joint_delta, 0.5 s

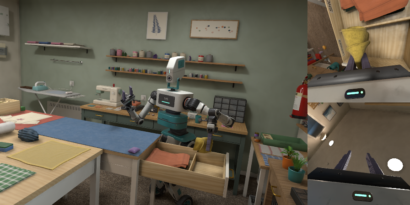R joints 19 22 -11 120 132 -17 140, 505 -107 500, 49 57 66, -85 12 52, 60. L joints 128 121 -108 119 69 -90 -65, 310 595 188, 36 20 -91, -80 -44 -41, 16. Torso joints 300. Base. Camera 1539 1365 724, -66 -73 -17, -75 66 8

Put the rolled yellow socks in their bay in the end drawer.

R498498501500500498498500 L497587381478402668451495 T501 B500500500
